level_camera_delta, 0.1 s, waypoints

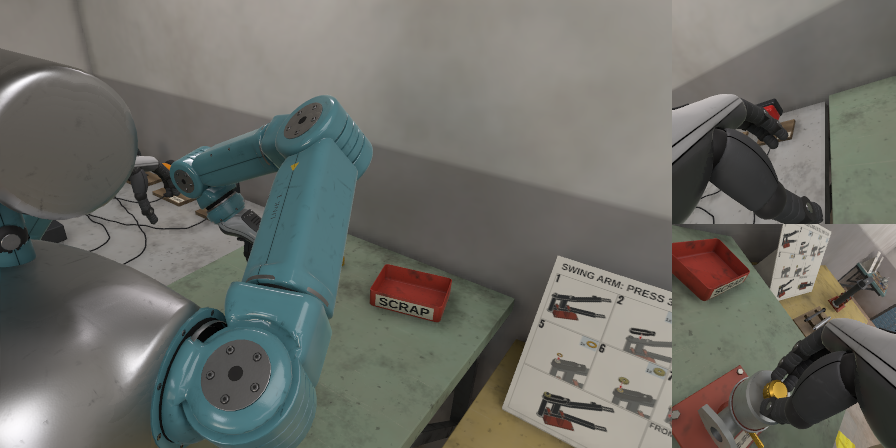R -115 484 698, 1 100 0, 94 0 -35, 20, tips 15 29 125, 21 64 126, 4 63 126. L -347 420 874, 29 95 13, -17 18 -97, 76, tips 15 -1 125, 21 -92 125, 4 -92 125. Base. Camera 1460, 0 47 88, 100 -1 0

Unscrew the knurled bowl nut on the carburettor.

R500500500500459500483t500513496i500491497m500497498 L500500500500500499499t500500500i500500500m500500500 B500500500
